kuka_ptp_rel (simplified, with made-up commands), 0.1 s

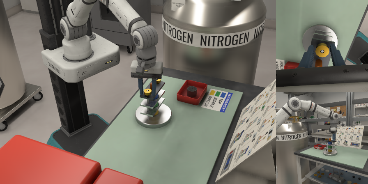R joints 6 41 70 0 70 -136, 706 -68 166, 0 0 -100, -76 -65 0, 36. Torso joints 496. Base. Camera 1519 -741 900, -65 50 -57, 64 77 -5

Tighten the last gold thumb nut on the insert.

PTP_REL {A1 0.01, A2 -0.11, A3 0.25, A4 0.22, A5 -0.17, A6 1.37}
GRIP(16.1)
